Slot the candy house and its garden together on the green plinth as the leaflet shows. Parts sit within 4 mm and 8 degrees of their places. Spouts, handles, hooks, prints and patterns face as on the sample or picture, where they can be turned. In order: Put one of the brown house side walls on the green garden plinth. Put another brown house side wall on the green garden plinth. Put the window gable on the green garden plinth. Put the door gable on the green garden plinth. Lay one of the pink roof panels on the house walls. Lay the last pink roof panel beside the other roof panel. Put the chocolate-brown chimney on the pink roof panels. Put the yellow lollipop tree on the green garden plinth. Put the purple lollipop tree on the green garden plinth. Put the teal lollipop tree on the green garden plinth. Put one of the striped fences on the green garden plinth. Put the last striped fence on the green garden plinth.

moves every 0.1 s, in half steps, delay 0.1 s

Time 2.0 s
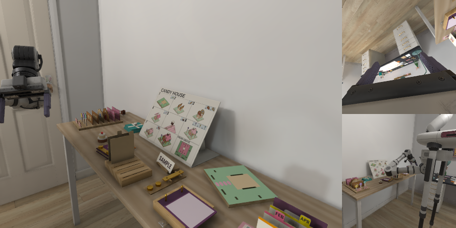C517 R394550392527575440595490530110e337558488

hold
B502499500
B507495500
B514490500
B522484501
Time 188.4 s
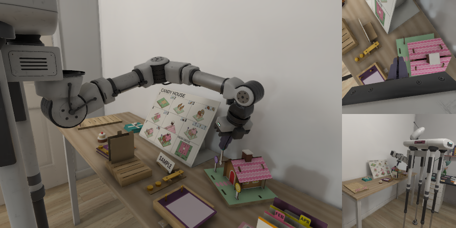C517 R555579414487591539595500531002e495517444

R584528443501506498500
R585534453
R581542462499506497500
R569546478
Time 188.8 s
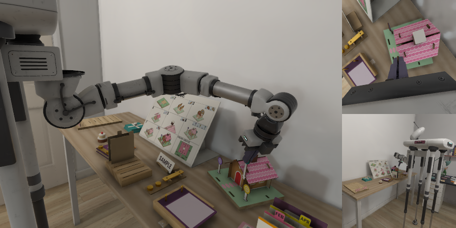C517 R573585402488591540596500528002e506525425

R555544493501504498500
R533538501
R514530503
R504518502
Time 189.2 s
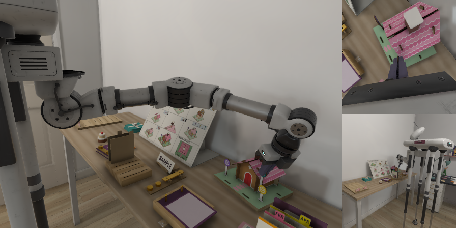C517 R583594400490591540597500526002e510532417

R500508500
R500506500
hold
hold
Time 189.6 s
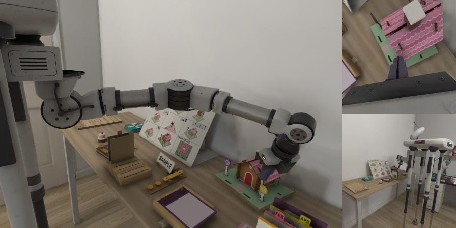C517 R583596400490591540597500526002e510532417

hold
R494496504
R486488506
R486472506
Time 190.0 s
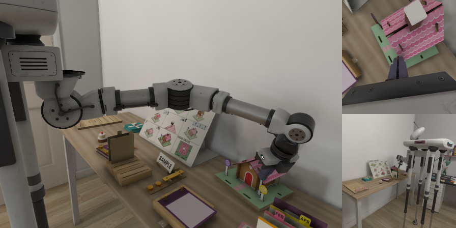C517 R582595401490591540597499525002e509531419

R488456505
R495440502
R498434499
R504436491
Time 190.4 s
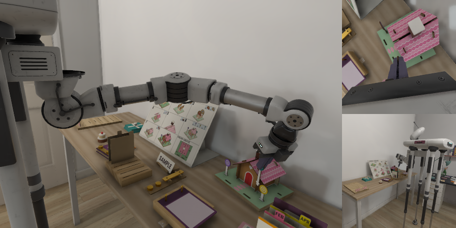C517 R580583401490591540597499525002e508525421

R509446487
R505470489500500500500
R502490496
hold
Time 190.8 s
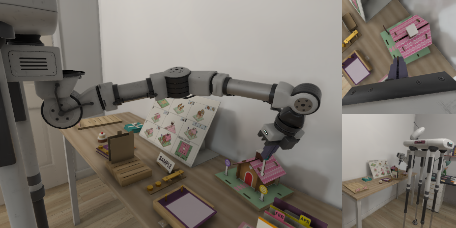C517 R581575399490591540597499525002e508522418

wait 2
R499500502 B500499500
R496500505 B501497500
R494500508 B501495500
R493502510 B501494500
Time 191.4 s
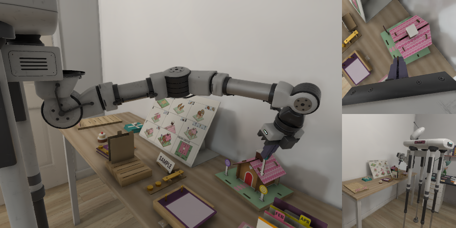C517 R581575400490591540597499525002e508521419

R489500513 B501492500
R486500515 B502490500
R485500517 B503488500
R482500518 B503487500
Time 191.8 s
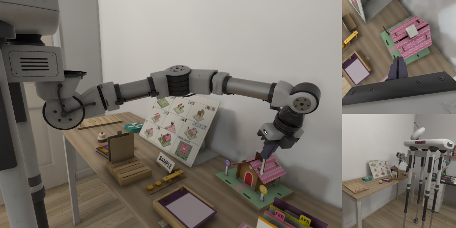C517 R581575400490591540597499525002e509520421

R481500522 B503486500
R480500523 B503486500
R480500523 B503485500
R479500525 B503484500
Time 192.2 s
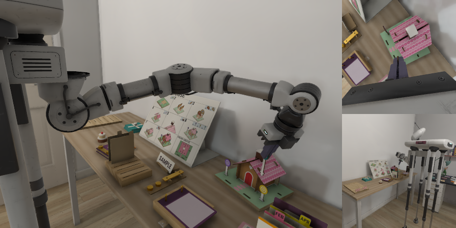C517 R581576400490591540597499525002e510519423

R479498525 B503484500
R480500523 B503484500
R480500523 B503485500
R480500523 B503485500
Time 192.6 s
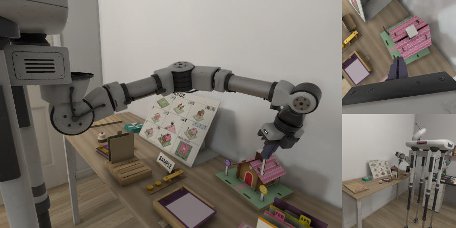C517 R581576400490591540597499525002e511517424

R481500522 B503486500
R481500520 B502487500
R484500519 B502488500
R485498517 B502490500
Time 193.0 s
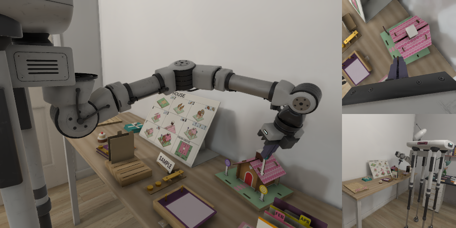C517 R581576400490591540597499525002e512516425

R488498514 B502491500
R490500511 B501493500
R492500507 B501495500
R496500505 B501497500
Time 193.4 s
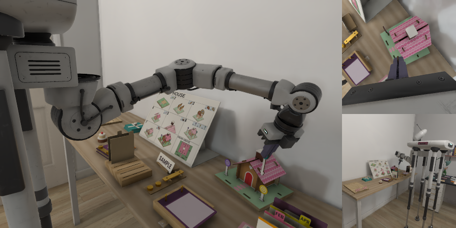C517 R581576400490591540597500525002e512515425

hold
hold
hold
R519506485500496500500
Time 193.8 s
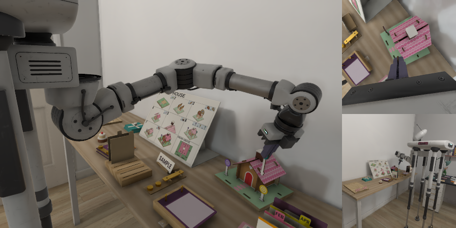C517 R581576400490591540597500526002e512515425

R542514474500490500500
R562526474500484500500
R572536484500480500500
R571548506501478498500
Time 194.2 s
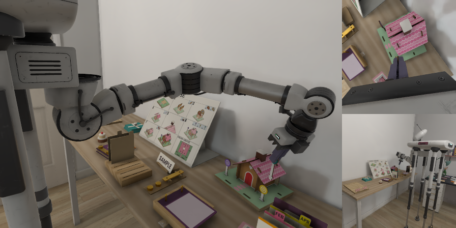C517 R591579396486591538594500534002e522522412

R561554525501478498500
R538550541501482498500
R517542542501486498500
R506534529
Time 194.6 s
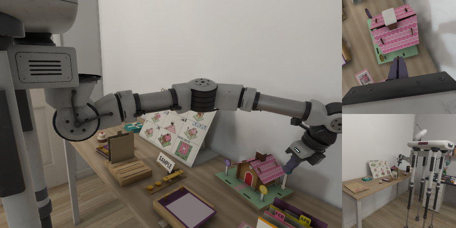C517 R602590401481591536588500548002e527531404

R500526513
R500516504
R502508501
R500504500
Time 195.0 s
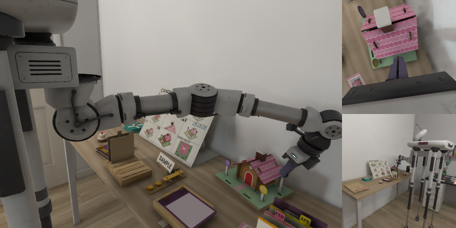C517 R602594404480591536587499549002e527533404

hold
hold
hold
R501506498
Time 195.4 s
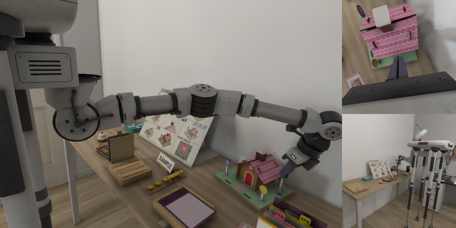C517 R602595404480591536587499549002e527533404

R501512498
R500514500
R500510500
R500506500
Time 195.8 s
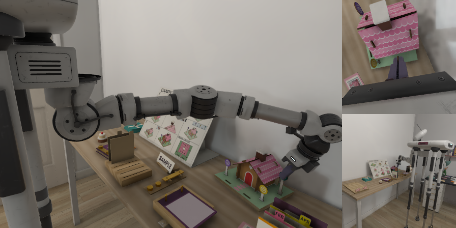C517 R602597404480591536587499549002e527535404

hold
hold
hold
R500504500
R498508499
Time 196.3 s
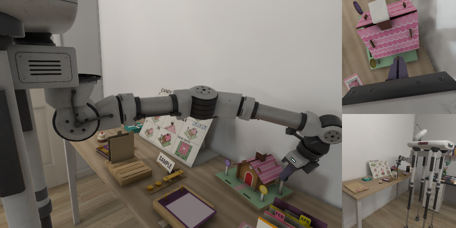C517 R602598404480591536587499549002e527535404

R496506500
R490502497497502501500
R482500496497506501500
R477500493499510502500
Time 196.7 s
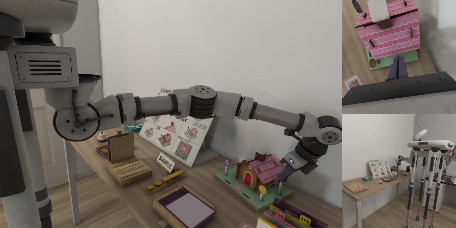C517 R600599404481592536588499548002e525534407

R472500493500512500500
R467500490500514500500
R462498490499516502500
R461498490499516502500
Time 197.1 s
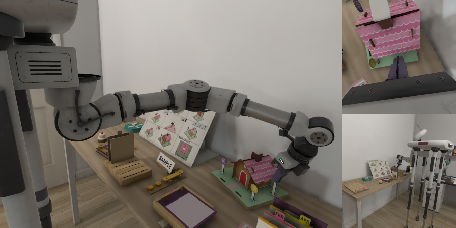C517 R593599402486591538593499538002e521531416

R461498492499514502500
R463498493499514502500
R469498496500512500500
R474498494500510500500
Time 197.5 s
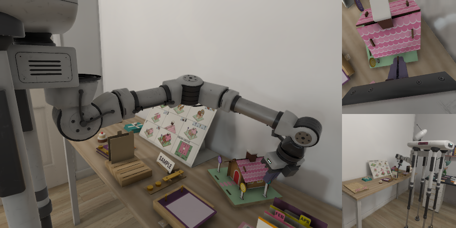C517 R586599400490592539596499528002e517528423

R482498496499506502500
R488498497499504502500
hold
R500500500
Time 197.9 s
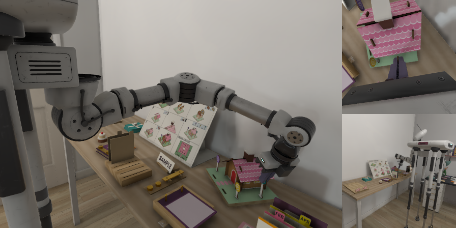C517 R583599399491592539597499524002e515527425

hold
hold
hold
R501504498501506503500
R501506498501512503500
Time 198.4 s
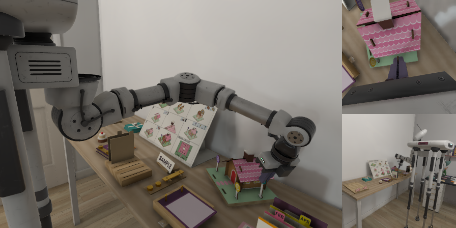C517 R583599399491592539597500524002e516527425

R501508498
R501508498
R500508500
hold
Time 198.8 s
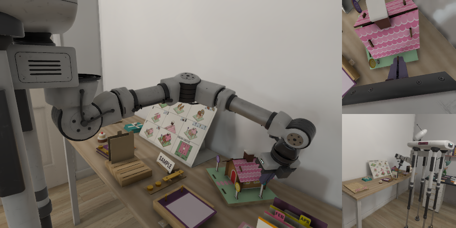C517 R583599399492591540598501519002e516527424

hold
R500506500500500500515
R500504500
R500502500
hold
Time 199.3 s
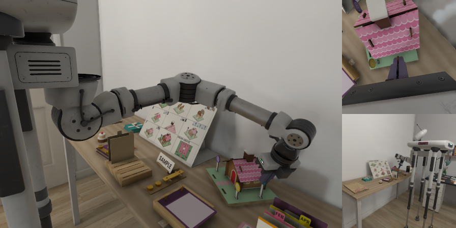C517 R583599399492591541598500519009e516527424

hold
hold
hold
hold
R502474496
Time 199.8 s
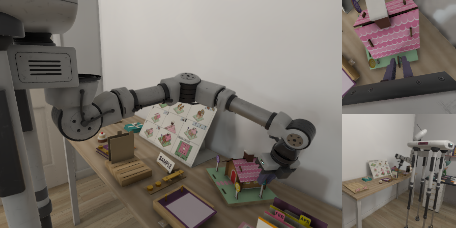C517 R583600399492591540598500519017e516527424

R497448496
R474440512498498499500
R450448534496494498500
R432460552496492500500
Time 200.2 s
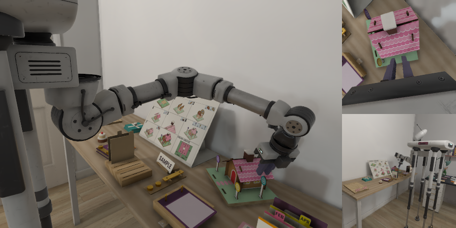C517 R578588402492592539598500521017e511520429

R422472560497492501500
R416480562498494499500
R416486562498494499500
R416492563497494501500
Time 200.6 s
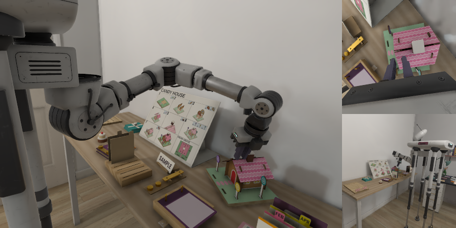C517 R560584415491592537597499526017e494514444

R415498565497494501500
R415502565498494499500
R417508564498494499500e404498546
R418516562497496501500e406506541
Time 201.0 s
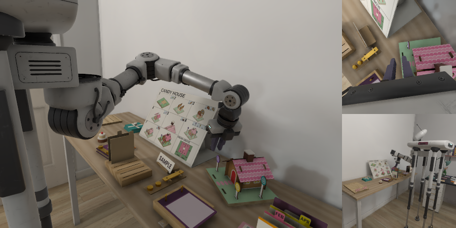C517 R542584428490593535596499530017e474511455

R422524560497496501500
R430530552498496499500
R440532544
R465520525
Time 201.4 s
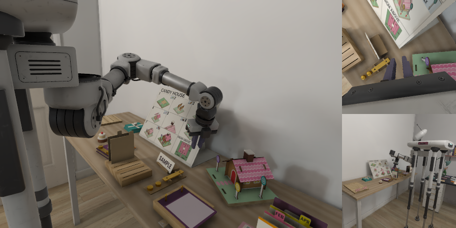C517 R526590440490594533595499532017e456513460

R489508508
hold
hold
R500498500500498500500
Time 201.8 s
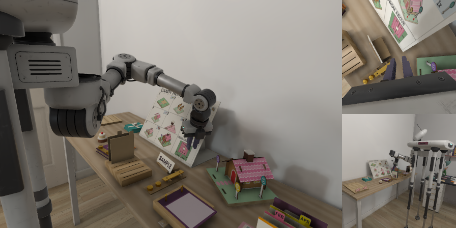C517 R525591441489594533595499532017e454514461

hold
B499502500
B495508500
B489517500
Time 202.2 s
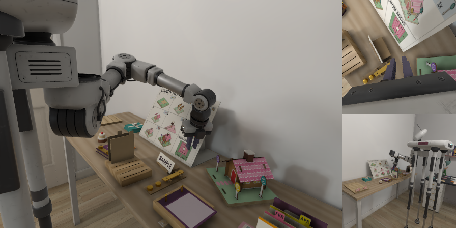C517 R524591441489594533595500532017e453514461

B484526500
B480532500
B478535501
B478536501
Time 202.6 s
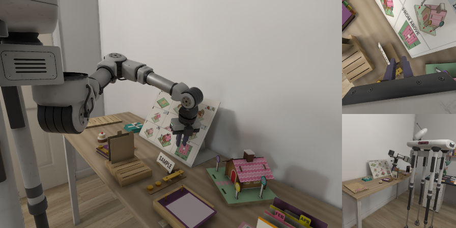C517 R510591448489594533595499533017e439514468

B479535500
B481531500
B485524500
B490516500
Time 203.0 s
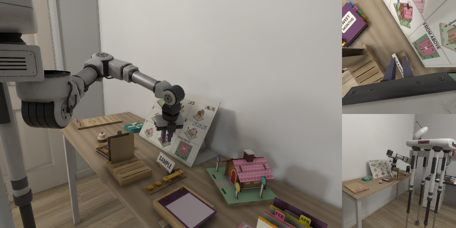C517 R496591456489594533595499533017e425514476

B495507500
R503502499
hold
hold
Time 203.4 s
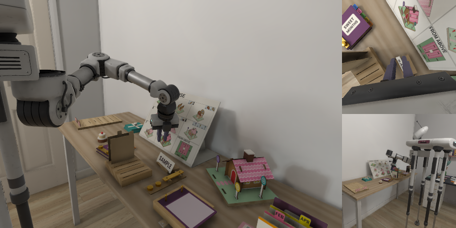C517 R494591456489594533595499532017e423514476

hold
hold
hold
R479500516
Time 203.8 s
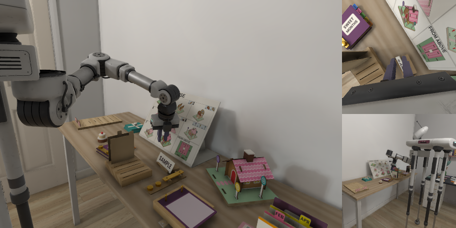C517 R494591456489594533595499533017e423514476

R455500533498498499500
R435500546498496499500
R425502553498496499500
R420502559498494499500
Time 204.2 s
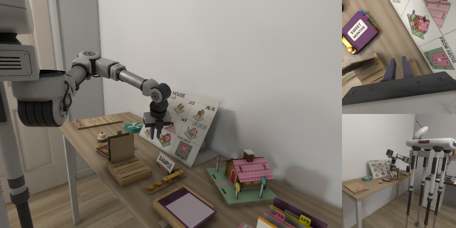C517 R481591465489594532594499535017e407513477

R416502562498494499500
R415502561498494499500
R415502561498494499500
R416502562498494499500
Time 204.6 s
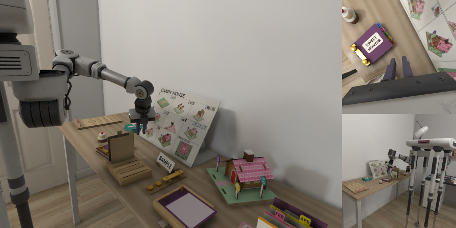C517 R463592478489595530592499539017e384512473

R416502563497494501500
R415502561497494501500
R415504561498494499500
R416504562498492499500e424514460
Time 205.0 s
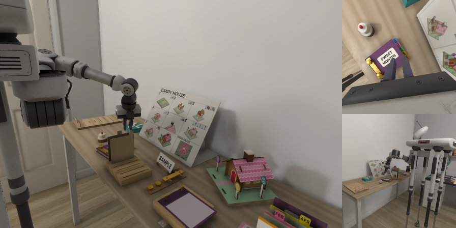C517 R444592491488595528590499543017e365513464

R416502563498492499500
R416502562498494499500
R415504561498494499500
R415504561498492499500
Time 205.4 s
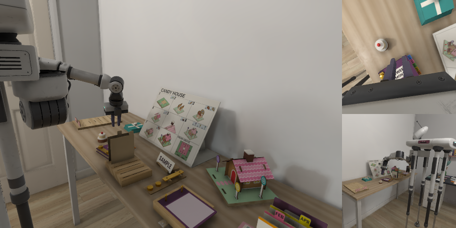C517 R425593504487596525588499547017e352515456

R415504561496492498500
R416504562496494498500
R416504562497494501500
R416506562497494501500
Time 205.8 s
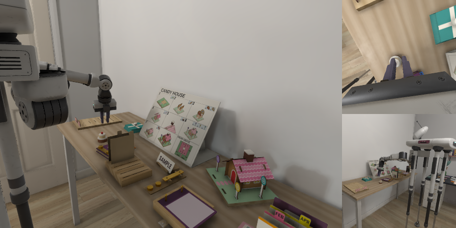C517 R407594517487597522586500552017e346518450

R415506561498492499500
R415506561498492499500
R415506561498494499500
R416508562498494499500
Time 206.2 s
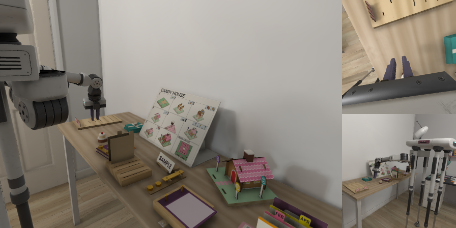C517 R388595530487597519583500556017e343521449

R416508562498494499500
R416510562498494499500
R417512560500494500500
R422514555
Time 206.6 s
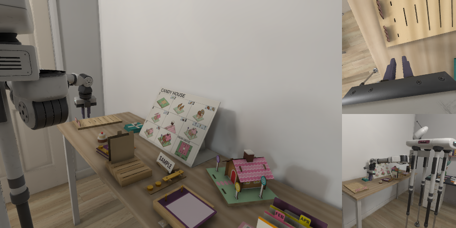C517 R369597543487598517580500560017e344526451

R433516550
R448520539
R464524529
R480522517
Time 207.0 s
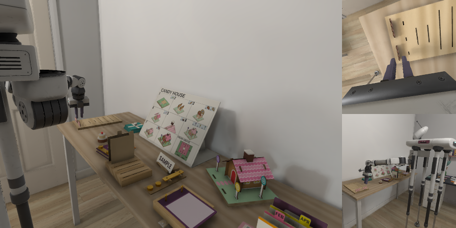C517 R357601552487598517580500560017e347532455

R493520510499500502500
R498512504
R500504500500500500500
hold
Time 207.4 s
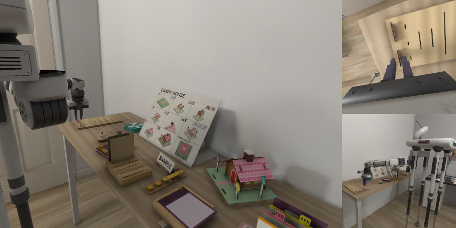C517 R356604553486598517580501560017e348533456

hold
R502500501
hold
R502500501
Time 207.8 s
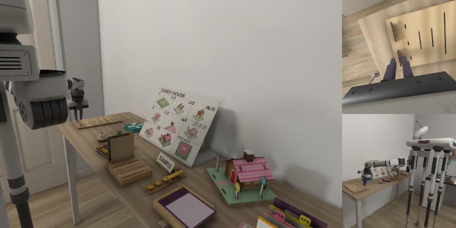C517 R356604553486598517580501560017e348533456

hold
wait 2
R499516502
R496532505
R494538508
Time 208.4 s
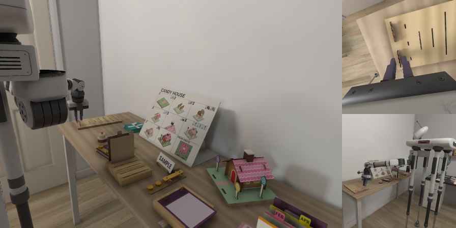C517 R356607553486598517580501560017e348535457

R494532508
R496518503
hold
hold
